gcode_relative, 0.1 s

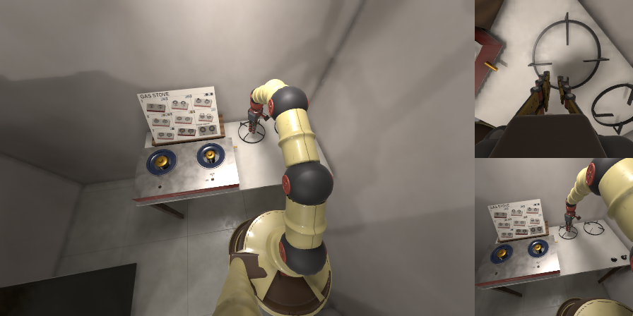R 740 102 98, 0 0 -100, 80 -60 0, 17. Base. Camera 46 195 956, 48 1 -88, 3 -100 0

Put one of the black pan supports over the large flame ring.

G91 G1 X4.3 Y-9.9 Z-4.1 A0.2 B0.1 C0.8 S17.3
